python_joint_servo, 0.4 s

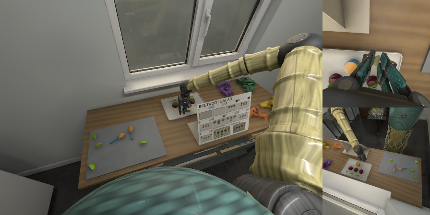R joints 113 48 35 107 -84 -50 -120, 682 -336 97, -1 1 -100, 19 98 0, 16. Torso joints 834. Base. Head -15 48. Camera 127 -21 820, 65 -17 -74, -26 -97 0
arm.servo_j([1.965, 0.842, 0.613, 1.870, -1.465, -0.879, -2.089])
arm.gripper.move(0.016)
torso.move(0.834)
base.move(0.000, 0.000, 0.000)
head.move(-0.261, 0.838)

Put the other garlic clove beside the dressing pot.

arm.servo_j([1.935, 0.916, 0.626, 1.698, -1.383, -0.910, -2.519])
arm.gripper.move(0.012)
